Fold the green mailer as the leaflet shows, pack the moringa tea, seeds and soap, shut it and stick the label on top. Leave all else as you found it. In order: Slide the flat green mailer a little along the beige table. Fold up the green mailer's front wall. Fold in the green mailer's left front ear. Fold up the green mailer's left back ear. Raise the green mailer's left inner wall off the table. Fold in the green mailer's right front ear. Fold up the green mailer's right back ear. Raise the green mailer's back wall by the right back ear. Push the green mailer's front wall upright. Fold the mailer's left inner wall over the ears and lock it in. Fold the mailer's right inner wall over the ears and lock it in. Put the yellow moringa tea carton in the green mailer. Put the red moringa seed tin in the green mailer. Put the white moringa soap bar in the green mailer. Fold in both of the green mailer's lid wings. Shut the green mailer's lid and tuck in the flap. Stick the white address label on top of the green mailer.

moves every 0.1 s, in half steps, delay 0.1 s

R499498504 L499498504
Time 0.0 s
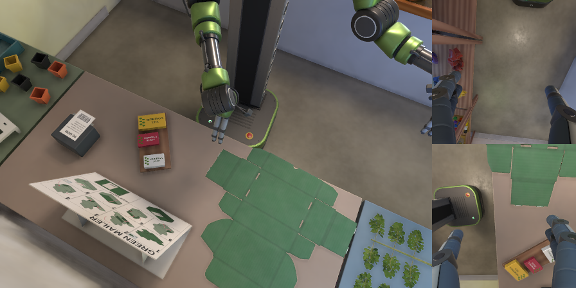C564 R510727380500600500461500408126t500425646i512574647m488574647e491649447 L685721384500600500539500592126t500575645i512426647m488426647e620663433

R499502504 L499502504
R499514504e502510494 L499514504e501512496
R499524504e501524496 L499524502e501526496
R499528504e501530498 L499528502e501530496
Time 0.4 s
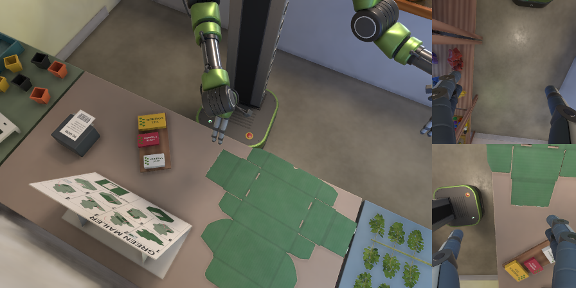C564 R510728380500600500461500408126t500425646i512574647m488574647e491649447 L685722384500600500539500592126t500575645i512426647m488426647e620664433

L499516502
hold
hold
hold
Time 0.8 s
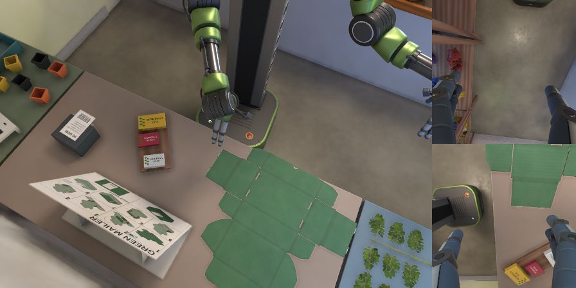C564 R510731380500600500461500408126t500425646i512574647m488574647e491653447 L685725384500600500539500592126t500575645i512426647m488426647e620668433

R493512489485492499500 L469516474491508495500t500491500i500509500m500509500
R486526474471484498500 L438532447484514492500t500488500i500512500m500512500
R480532467465478498500 L409544428478520490500t500489500i500511500m500511500
R475532470466474501500 L394542429478518490500t500489500i500511500m500511500
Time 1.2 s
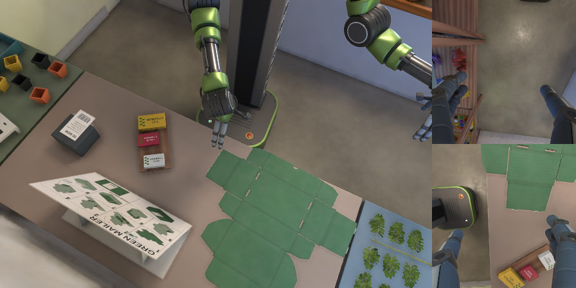C564 R509734377501600491465492407126t500425646i512574647m488574647e491655449 L680729379502600495543504590112t500565646i512436647m488436647e617669433

R474524476468470501500 L381538441480516495500t500489500i500511500m500511500
R474520484471468505500 L376534454482512498500t500489500i500511500m500511500
R475516491473466505500 L375530464483510500500t500489500i500511500m500511500
R475512498476464507500 L373526468483510500500t500498500i500499500m500499500
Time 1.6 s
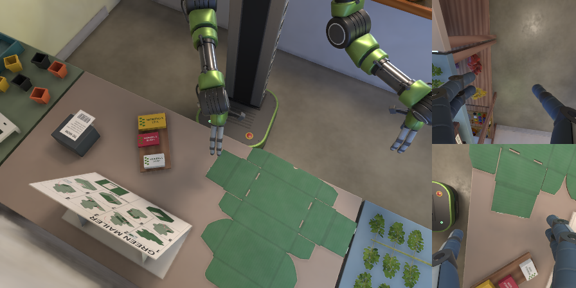C564 R504738372503596474482475405126t500425646i512574647m488574647e489660454 L660735368505599484551511585087t500552646i512449647m488449647e606675437

R475510506483464507500 L374522473482512502500t500491500i500507500m500507500
R472508513487464508500 L375516475482514502500t500498500i500503500m500503500
R471504522491464507500 L376510480482514502500t500496500
R472504526492462510500 L376504484480512503500t500495500i500503500m500503500
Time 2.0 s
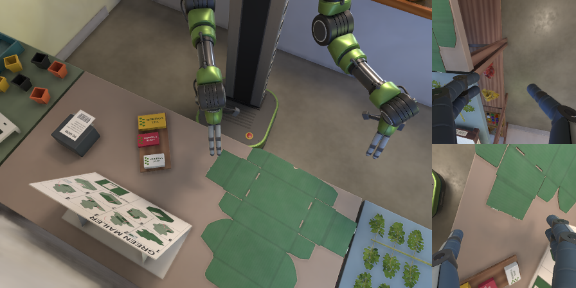C564 R500740372506593465503465406126t500425646i512574647m488574647e488666460 L639739363503596474557520580075t500546646i512454647m488454647e596680443

R470500530494462511500 L376498490480512503500t500482498i500513499m500513499
R472500532496464511500 L378492497479512505500t500496500i500503500m500503500
R471502534499464510500 L378486504481512506500t500505500i500499500m500499500
R470508536499464510500 L380482509482512509500
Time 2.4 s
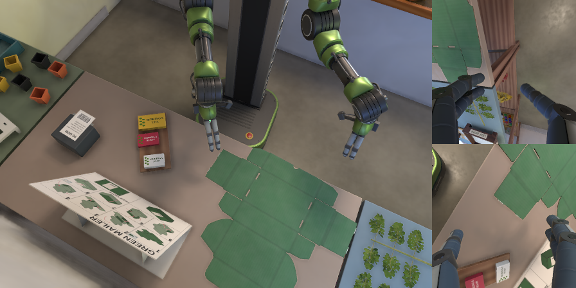C564 R496740377508593464525463411126t500425646i512574647m488574647e486671466 L619739361499593463562529573059t500536646i512461647m488461647e589684452

R470510538500464511500 L381478513482510509500
R470512538500464513500 L383474518481510510500
R468512542502464513500 L385470525481510510500
R468512544504464514500 L387468532483510511500
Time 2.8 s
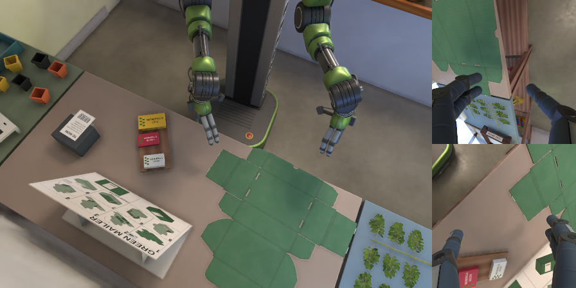C564 R491742383510593466545465418126t500425646i512574647m488574647e485675473 L599735362493588454564539566069t500544646i512458647m488458647e584686461

R467512552508466513500 L391478538485510512500
R466512560512468513500 L394488541485510512500
R465510568517470512500 L397498546486510514500
R465512575521472514500 L402500550486510514500
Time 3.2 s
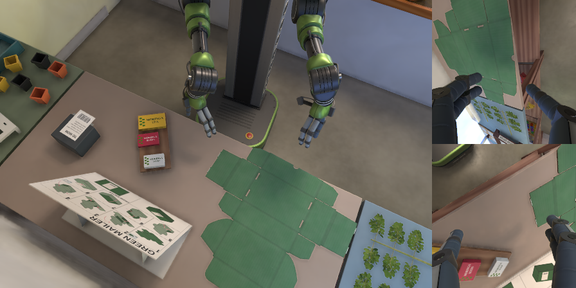C564 R485744391509596472563473427126t500425646i512574647m488574647e484678479 L581732368485583447565549558069t500544646i512458647m488458647e582687472

R463512580523472512500 L405502554486508516500
R465510583525474513500 L410502557488508517500
R463510587526476511500 L413502561490508518500
R467508582526478511500 L418500564490508518500
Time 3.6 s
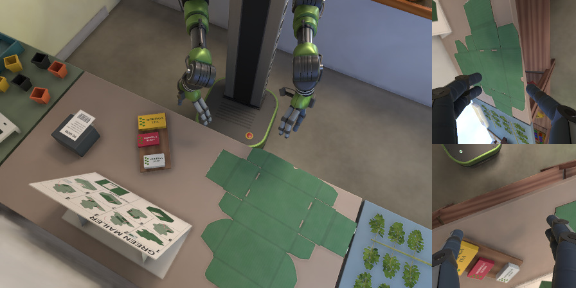C564 R479746405506599486576487436126t500425646i512574647m488574647e483681486 L565732376475578442563558551069t500544646i512458647m488458647e584686483

R475506559 L423500568491508518500
L426500572491508518500
R496500511504498501500 L432500574493508519500
L436500575493506519500
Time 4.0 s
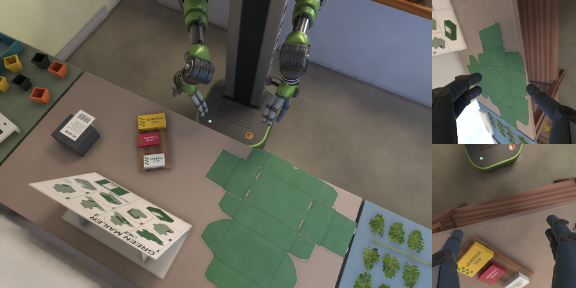C564 R475748414502600496581496441126t500425646i512574647m488574647e483683492 L551732387466572439559567546069t500544646i512458647m488458647e588685493

L442500575495506520500
L446500576495506520500
L451498578498506518500
L457498580500506519500
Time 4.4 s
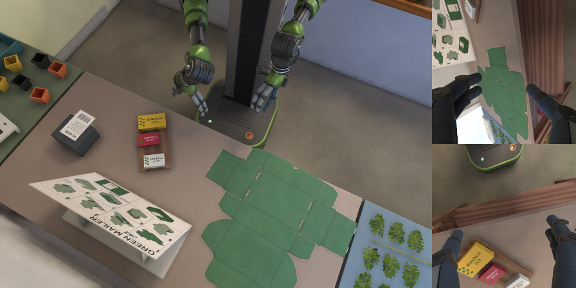C564 R476748414502600497581496441126t500425646i512574647m488574647e483683491 L541732400456566438553574542069t500544646i512458647m488458647e596682502

L461498582500506519500
L465498581502506520500
L470498580502506520500
L475498576503506520500
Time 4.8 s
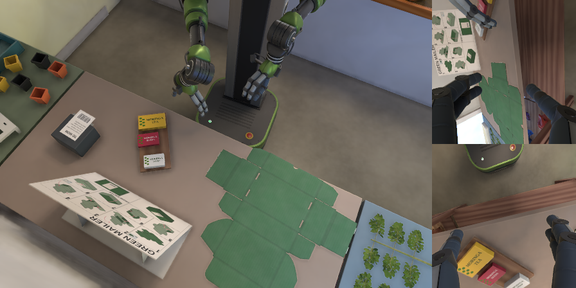C564 R476748414502600497581496441126t500425646i512574647m488574647e483683491 L534732413448561440546579540069t500544646i512458647m488458647e606678507

L485500556
hold
L496498511
hold
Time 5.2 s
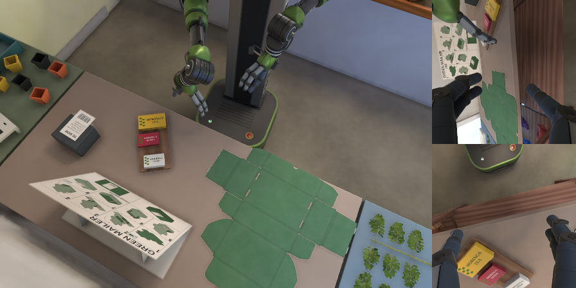C564 R476748414502600497581496441126t500425646i512574647m488574647e483683491 L532732421443558442541582541069t500544646i512458647m488458647e614674510

hold
hold
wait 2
R500498506 L501498504
hold
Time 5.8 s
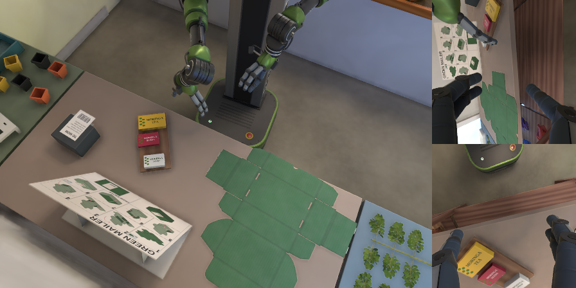C564 R476748414502600497581496441126t500425646i512574647m488574647e483683491 L532732421442557442541582541069t500544646i512458647m488458647e614674510

hold
L499498504
hold
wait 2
B502502500
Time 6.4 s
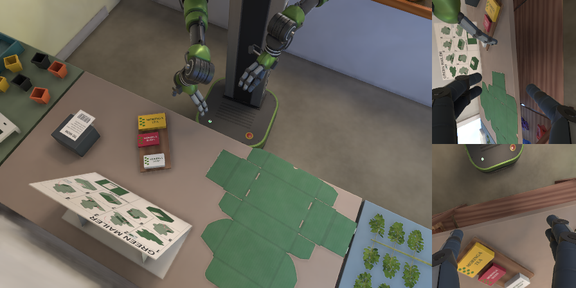C564 R476748414502600497581496441126t500425646i512574647m488574647e483683492 L532732421442557442541582541069t500544646i512458647m488458647e614674510

B507507502
B514515503
B521524505
B527531506
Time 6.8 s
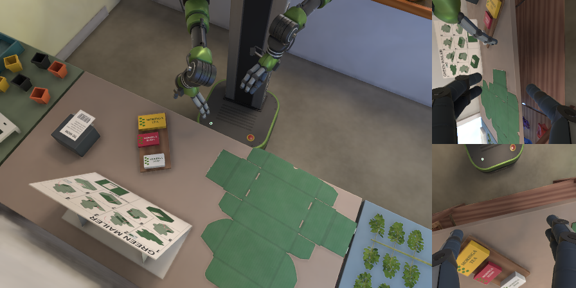C564 R478747410503600496581496442126t500425646i512574647m488574647e484683488 L534731417443557441541582540069t500544646i512458647m488458647e616674506

B533537508
B537542509
B541546510
B543549510
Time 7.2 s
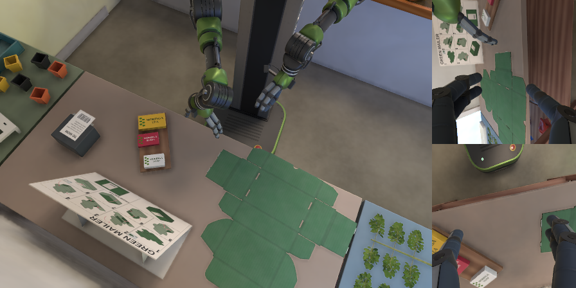C564 R491747387502600497583496444126t500425646i512574647m488574647e494683468 L547732396444557440539582542069t500544646i512458647m488458647e625674490

B544550510
B543549510
B542548510
B540545510
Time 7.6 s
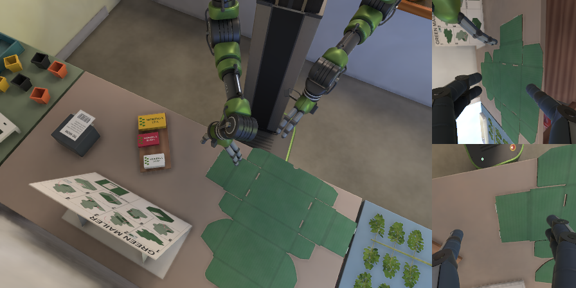C564 R508748359502600497584496446126t500425646i512574647m488574647e508683440 L563732370446558439538582543069t500544646i512458647m488458647e638674466

B536541509
B531535507
B526529506
B520521505
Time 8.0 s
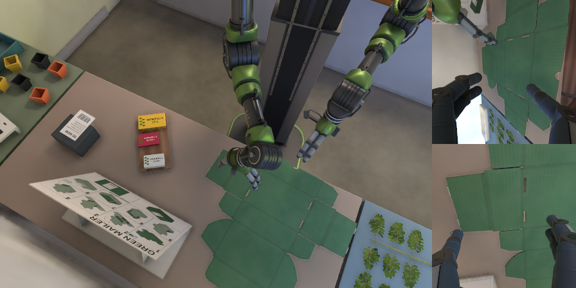C564 R522748338502600497586496449126t500425646i512574647m488574647e521683418 L577732349447558437537582544069t500544646i512458647m488458647e650674447

B513514503
hold
hold
hold
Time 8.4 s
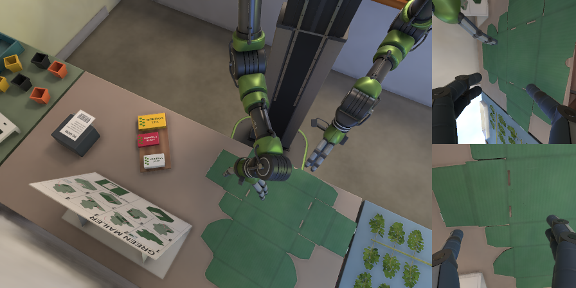C564 R526748331502600497586496449126t500425646i512574647m488574647e525683410 L581732344448558437537582544069t500544646i512458647m488458647e655674440

hold
hold
hold
hold
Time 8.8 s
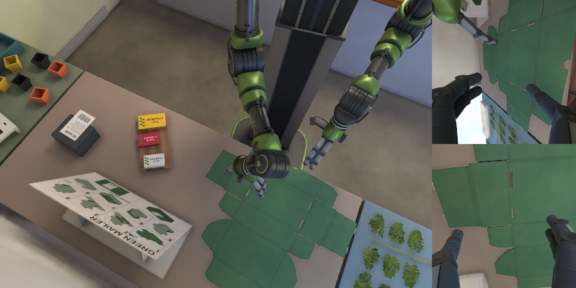C564 R525747332503600497586496449126t500425646i512574647m488574647e525683410 L580732345448557437537582544069t500544646i512458647m488458647e654674440

hold
hold
hold
hold
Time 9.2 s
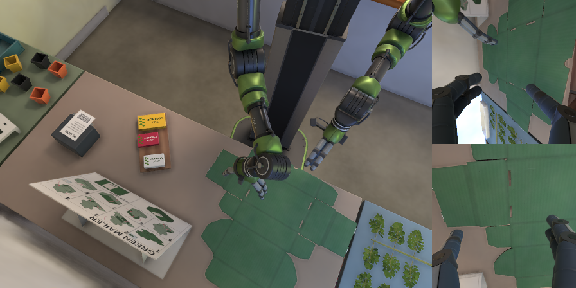C564 R526747332503600497586496449126t500425646i512574647m488574647e525683410 L581732344448557437537582544069t500544646i512458647m488458647e654674440

hold
hold
R501518503
R501536504502502501500
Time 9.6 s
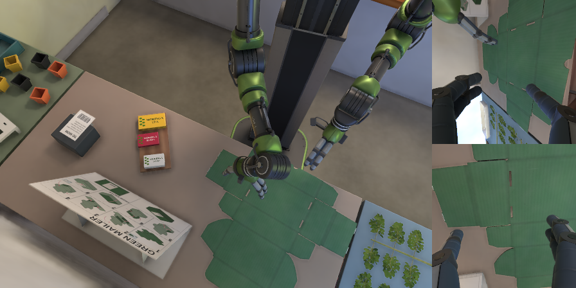C564 R525748332503600497586496449126t500425646i512574647m488574647e525683410 L581732344448557437537582544069t500544646i512458647m488458647e654674440

R500550506503502503500
R500554506503502503500
R500556506503502503500
R501556504
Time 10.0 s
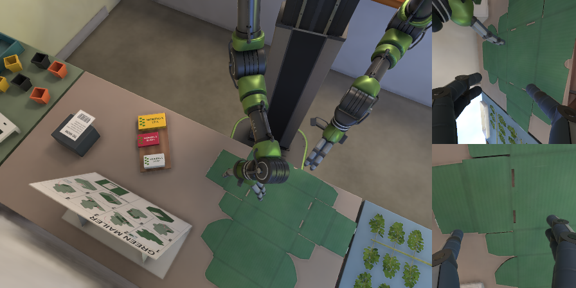C564 R525756332501600499586498448126t500425646i512574647m488574647e526682408 L581732344448557437537582544069t500544646i512458647m488458647e654674440

R499548504502502501500
R499540504
R499532502
R499528502
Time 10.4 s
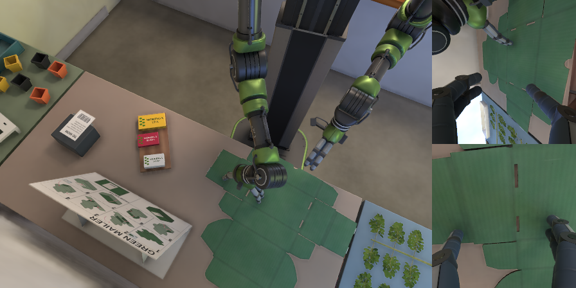C564 R525764333501600500585499448126t500425646i512574647m488574647e526681405 L581732344448558437537582544069t500544646i512458647m488458647e654674440

R499518502
hold
hold
hold
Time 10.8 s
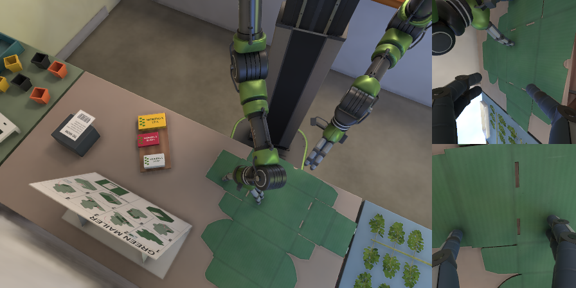C564 R525766332500600499585499447126t500424645i512574647m488574647e526681403 L581732344448557437537582544069t500544646i512458647m488458647e654674440

hold
R499512504t500501501 L462512516
R495514502500498500500t500502501 L426526536
R478514490500490500500 L396538548
R455514476500482500500 L387542551
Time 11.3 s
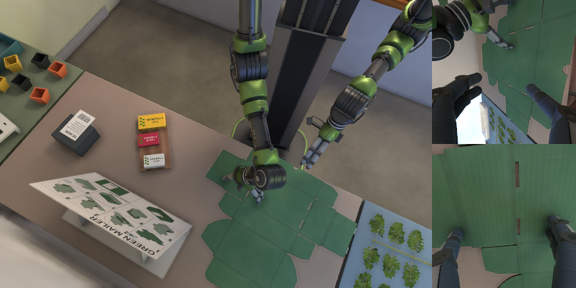C564 R525766332500600499585499448126t500424645i512574646m488574647e527681403 L576733347448557437537582544069t500544646i512458647m488458647e658675435

R440514466501476498500 L384542553
R432514464501472498500 L384542553
R430514463501472498500 L384542553
R434514464500472500500 L388546552
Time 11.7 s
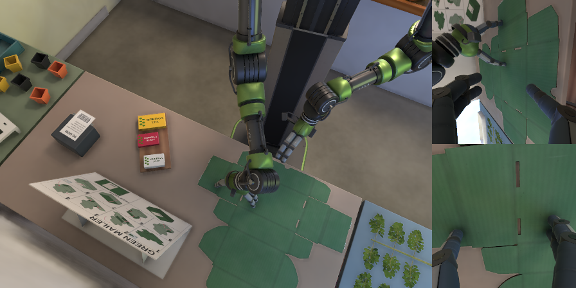C564 R518766327500600500591500458126t500424645i512575646m488575646e525679400 L558741355448557436537582544069t500544646i512458647m488458647e658680416

R453514477500480500500i500499501 L405564541
R474514491t500502501m500499501 L427578527502502501500
Ri500498501 L457564514
Rm500498501
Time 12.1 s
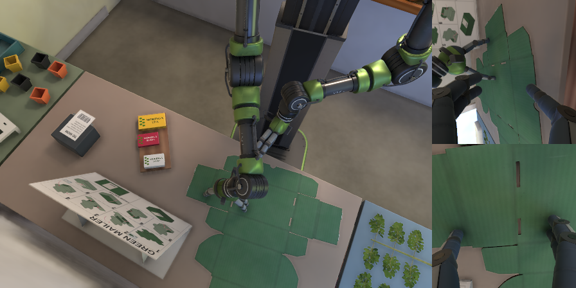C564 R510766322500600500595500469126t500425646i512575646m488575646e523678396 L541751362448557436537582544069t500544646i512458647m488458647e646685407

hold
Ri500497501 L500504500
Rm500498501
Rm500497501
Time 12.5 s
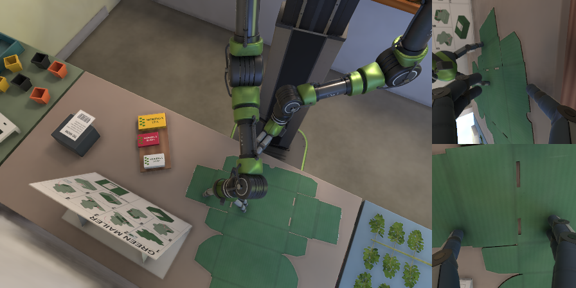C564 R509766322500600499595500469126t500425646i512575646m488575646e523678396 L539755363448557437536582544069t500544646i512458647m488458647e643685406

L499508496
Ri500497501 L500522489
R498518506 L498526482
R498524506 L495518479
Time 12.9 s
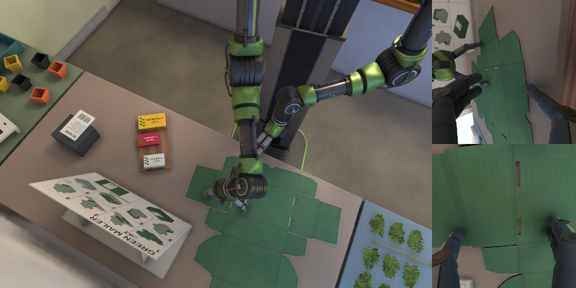C564 R509766322500600499595500469126t500425646i512575646m488575646e523678396 L539756362448558437537582544069t500544646i512458647m488458647e642685406

R497528508t500502500 L493510476
Rm500497501 L490506473
R497528508 L493500478492500504500t500505500
Ri500496502 L498494489483500513500
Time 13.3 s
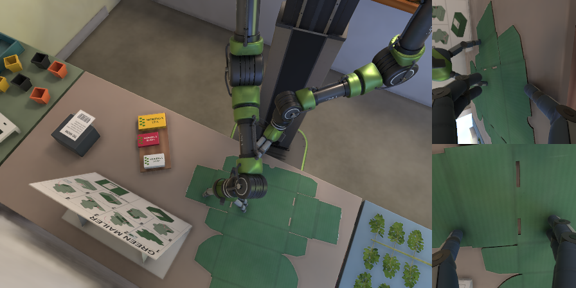C564 R509766321500600499595499469126t500424645i512575646m488575646e522678396 L538758359448558437537582544066t500540645i512458647m488458647e640686406

L501488496474500520500t500505500
Rt500503502 L504482499467500527500
Ri500495502m500496502 L506474500465502528500
L504468499465502528500t500499501
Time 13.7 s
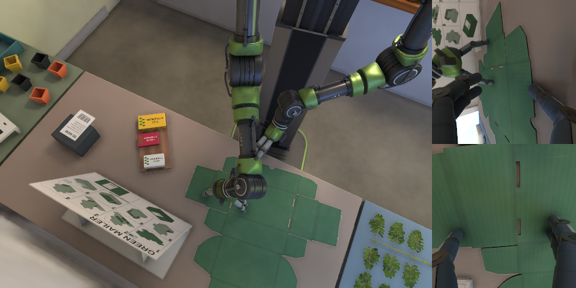C564 R509766321501600498595499469126t500424644i512575646m488574646e522677396 L539756359444546431529589536073t500548645i512458647m488458647e644685406

L500458494471502524500t500495501
Rt500504502i500495502 L493452483480502516500t500492501
L485448469t500490501
L479448457t500488501
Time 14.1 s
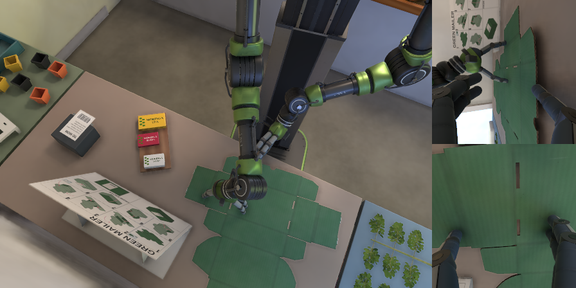C564 R509766320500600498595499468126t500423645i512575646m488574647e522677395 L540750359438528426518596521078t500553645i512458647m488458647e649684406

Rt500506503i500495502 L474452446497500503500t500487501
L472458439500500500500t500487501
Rt500507503 L470466434506500496500t500491500
Rt500508503 L468476429513500488500
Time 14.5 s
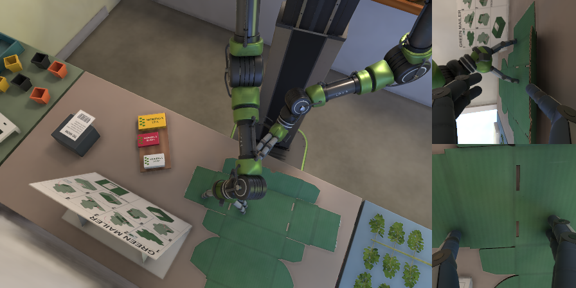C564 R509766320500600498595499469126t500422644i512575646m488574647e522677395 L538743352438527426518596521067t500542646i512458647m488458647e649684408

Ri500494502 L476486424521500482500t500498500
Rt500509504i500494503 L492498414527500478500t500501500
Ri500493503 L510512412524500481500t500502500
Rt500509504 L525528418515500486500t500504500
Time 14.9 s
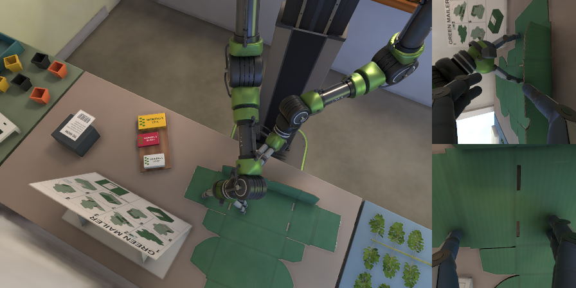C564 R509766320500600498595499469126t500423645i512575646m488575646e522677395 L534740340441540430526592531062t500537645i512458647m488458647e639686409

Rt500509504i500492503 L531536428t500506501
L536540439t500507501
Rt500510503i500491503 L534536446t500506500
Rm500495501 L532538452t500505500
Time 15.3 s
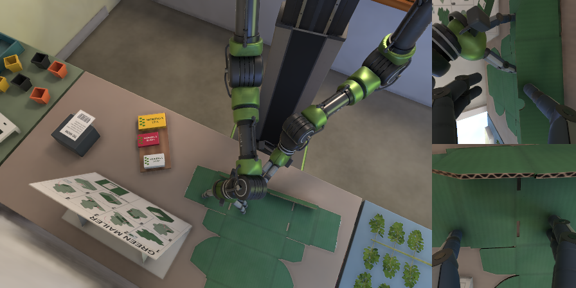C564 R509766320500600498595499469126t500423645i512576646m488575646e522677395 L539745328443549433531587537066t500541646i512458647m488458647e633686408

Rt500510504m500495502 L526532462t500505500
Rt500510504i500490504m500494502 L517522474t500506500
L520508492498504499500t500508500
Ri500489504m500494502 L535492508498510499500t500510500
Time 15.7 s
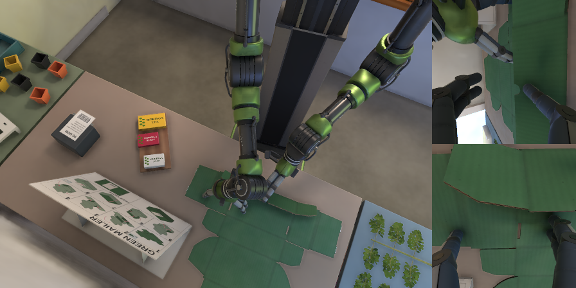C564 R509766321500600498595500468126t500425645i512576646m488575646e523677395 L543750322443548433531588537064t500539645i512458647m488458647e632686408

R500524513 L554480521498518499500t500511501
R500518513m500493502 L564470529498522499500t500510500
R500514513i500488504m500493503 L572470538498528499500t500506500
L581476547500536500500
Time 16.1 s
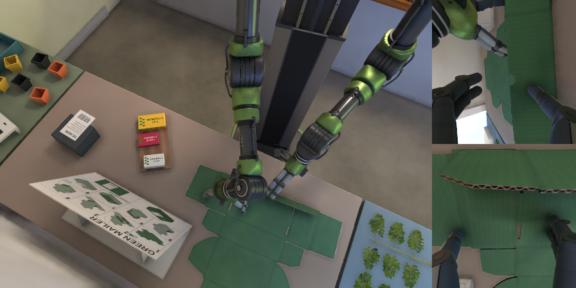C564 R509766321500600499595500468126t500425646i512576646m488575646e523677395 L551747325438549438534587535074t500548646i512458647m488458647e637686414

Ri500488504 L589492555500542500500t500499500
L597510557500546500500t500496500
L597524545498546499500t500494500
L593534520497546501500
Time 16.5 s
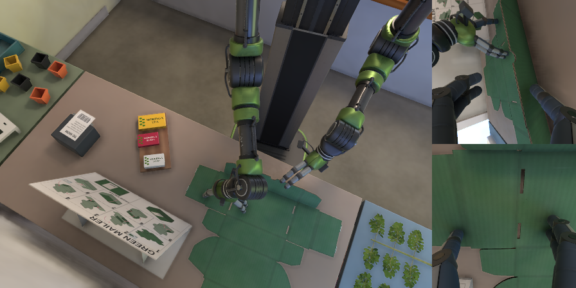C564 R509766321500600499595500469126t500425646i512574646m488574646e523678396 L565745333426549453541587527075t500549645i512458647m488458647e640682427

Ri500489504 L587538499498544499500t500497500
L583540487500544500500
L567532485500536500500
L541520491
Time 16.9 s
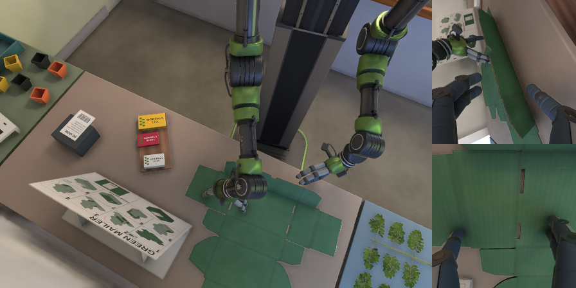C564 R509766321500600499595500469126t500425646i512574647m488574647e523678396 L580751335417548473546588515070t500545645i512458647m488458647e630683429

hold
hold
hold
hold
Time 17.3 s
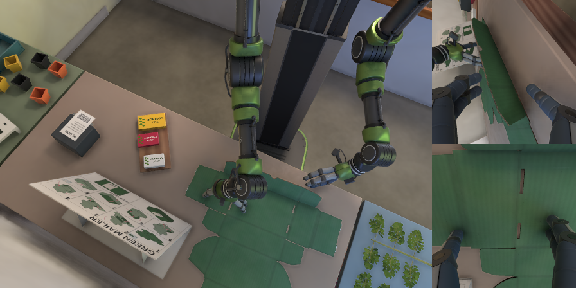C564 R509766321500600499595500469126t500425646i512574647m488574647e522678396 L586754334414548481547588510070t500545645i512458647m488458647e626684424

Rt500508503
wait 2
L498502499
hold
L498500499500502500500
L498500499
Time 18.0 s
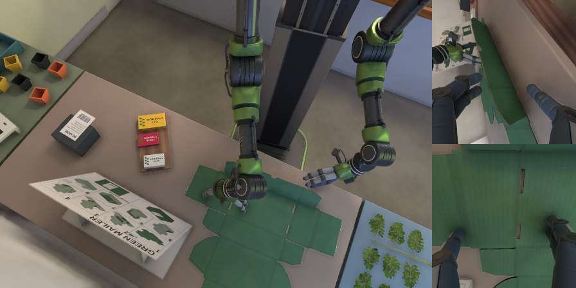C564 R509766321500600499595500469126t500425646i512574647m488574647e523678396 L586754334414548481547588510070t500545645i512458647m488458647e627684424

hold
hold
L497502480500504500500
L496506458500508500500
